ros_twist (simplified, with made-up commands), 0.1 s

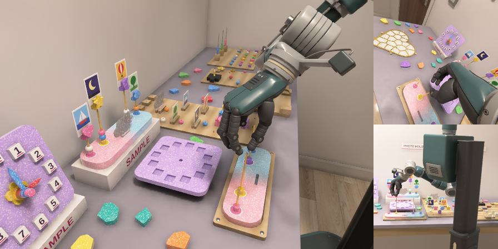R 472 32 976, 2 9 -100, 100 2 3, 13, tips 15 33 123, 23 60 124, 6 61 124, -10 40 64, -21 39 58. Base. Camera 669 381 1255, -20 -83 -52, -97 23 1

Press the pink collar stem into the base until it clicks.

twist: {linear: {x: 0.044, y: 0.097, z: -0.127}, angular: {x: -0.04, y: -0.01, z: -0.28}}
gripper: {position: 0.019}
thumb: {thumb_x: 0.000, thumb_y: 0.000, thumb_z: 0.000}
index: {index_x: 0.000, index_y: 0.000, index_z: 0.000}
middle: {middle_x: 0.000, middle_y: 0.000, middle_z: 0.000}
ring: {ring_x: 0.000, ring_y: 0.000, ring_z: 0.000}
little: {little_x: 0.001, little_y: 0.000, little_z: 0.009}
cmd_vel: {linear: {x: 0.000, y: 0.000}, angular: {z: 0.00}}
